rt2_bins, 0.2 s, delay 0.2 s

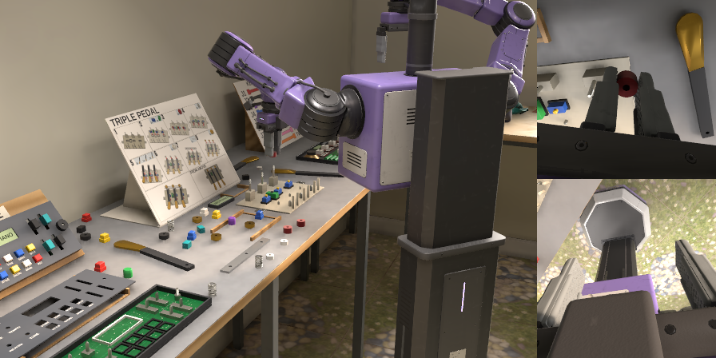R 334 -131 386, 0 0 -100, 0 -100 0, 94. L 540 160 96, 2 0 -100, 41 -91 1, 20. Base. Camera -1207 917 597, 88 -37 -30, -39 -92 0

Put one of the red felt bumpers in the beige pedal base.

0 128 128 128 128 128 128 0 105 120 119 129 127 143 212 128 128 128
